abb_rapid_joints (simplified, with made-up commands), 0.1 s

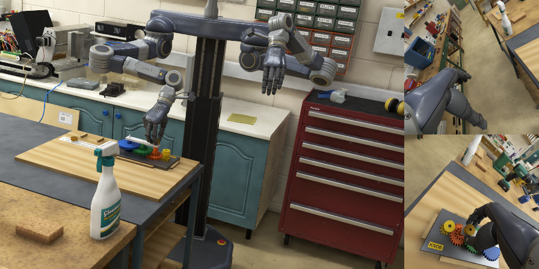R joints 28 82 -103 111 42 -92 109, 455 -95 100, 1 1 -100, 93 -36 0, 20, tips 14 29 124, 24 64 125, 6 65 125, -10 43 56, -22 42 51. L joints 66 94 -49 108 81 -100 38, 448 277 361, 0 0 -100, -100 0 0, 96, tips 15 12 123, 21 -106 124, 4 -106 125, -13 -107 122, -28 -104 102. Torso joints 649. Base. Camera 2034 262 724, -93 -11 -34, -16 98 11
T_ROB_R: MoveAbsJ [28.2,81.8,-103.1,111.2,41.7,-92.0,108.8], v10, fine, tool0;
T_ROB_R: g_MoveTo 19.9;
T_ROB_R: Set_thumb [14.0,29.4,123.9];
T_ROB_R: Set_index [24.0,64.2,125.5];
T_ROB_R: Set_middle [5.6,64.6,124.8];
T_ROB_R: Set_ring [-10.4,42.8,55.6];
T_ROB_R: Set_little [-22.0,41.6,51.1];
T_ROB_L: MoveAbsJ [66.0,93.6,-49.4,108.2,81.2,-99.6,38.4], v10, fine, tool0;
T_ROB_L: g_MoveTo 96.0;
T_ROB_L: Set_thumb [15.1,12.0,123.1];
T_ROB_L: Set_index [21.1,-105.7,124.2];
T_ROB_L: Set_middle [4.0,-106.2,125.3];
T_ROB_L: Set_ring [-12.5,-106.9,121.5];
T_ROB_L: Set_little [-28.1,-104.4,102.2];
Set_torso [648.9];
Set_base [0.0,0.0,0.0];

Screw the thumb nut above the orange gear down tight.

T_ROB_R: MoveAbsJ [21.6,79.9,-100.3,105.2,46.1,-103.2,121.5], v300, fine, tool0;
T_ROB_R: g_MoveTo 4.9;
T_ROB_R: Set_thumb [16.5,42.3,120.6];
T_ROB_R: Set_index [22.8,57.1,123.4];
T_ROB_R: Set_middle [5.6,60.0,122.9];
T_ROB_R: Set_ring [-10.7,43.0,55.2];
T_ROB_R: Set_little [-21.4,41.1,51.6];
T_ROB_L: MoveAbsJ [66.1,93.5,-49.5,108.4,81.2,-99.5,38.5], v10, fine, tool0;
Set_base [0.1,0.0,0.0];
